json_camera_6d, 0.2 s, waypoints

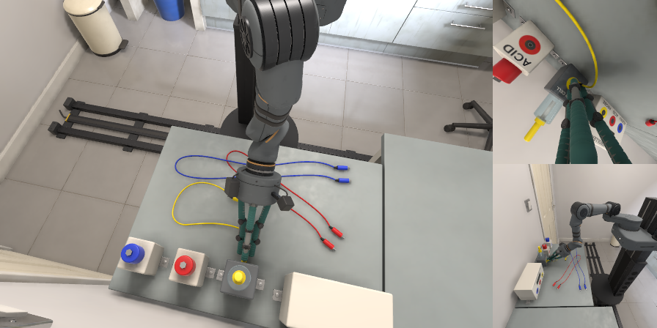R -1 208 640, -15 96 23, 12 -21 97, 15. Base. Camera 722, 0 -42 -91
{"arm": {"position": [-0.001, 0.208, 0.640], "rotation": [-0.981, -0.175, 0.079, 0.116, -0.209, 0.971], "gripper": 0.015}, "base": [0.000, 0.000, 0.000]}

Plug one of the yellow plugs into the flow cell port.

{"arm": {"position": [-0.001, 0.206, 0.641], "rotation": [-0.981, -0.174, 0.079, 0.116, -0.209, 0.971], "gripper": 0.026}, "base": [0.000, 0.000, 0.000]}
